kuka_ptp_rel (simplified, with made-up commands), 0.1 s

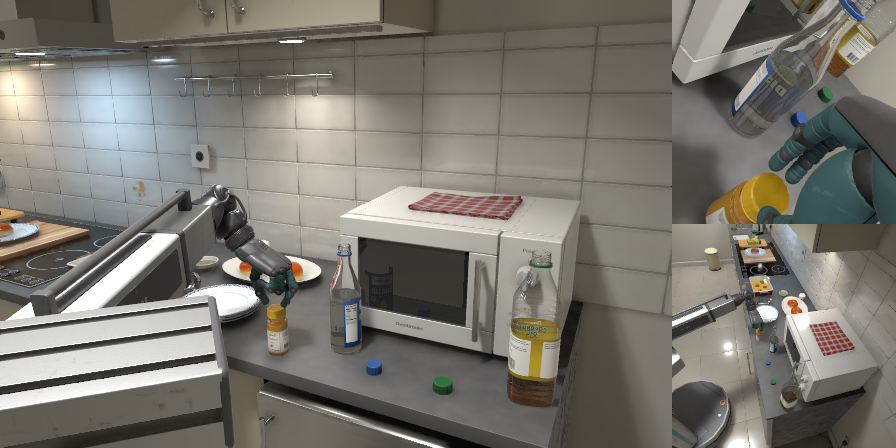R joints 25 96 122 -37 -97 90, 551 -357 120, 0 -1 -100, -49 -87 0, 28, tips 14 27 121, 24 70 123, 6 69 122, -9 30 73, -18 31 65. Torso joints 671. Camera -474 -201 565, 93 -26 -27, -28 -96 -2

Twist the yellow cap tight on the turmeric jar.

PTP_REL {A1 0.27, A2 0.76, A3 -2.5, A4 -0.10, A5 0.00, A6 -1.28}
GRIP(31.2)
SET_thumb({thumb_x 0.8, thumb_y -2.2, thumb_z 0.6})
SET_index({index_x 0.0, index_y 1.8, index_z 0.0})
SET_middle({middle_x 0.0, middle_y 1.2, middle_z 0.5})
SET_ring({ring_x 0.4, ring_y 0.5, ring_z 2.6})
SET_little({little_x -0.4, little_y 0.5, little_z 1.0})
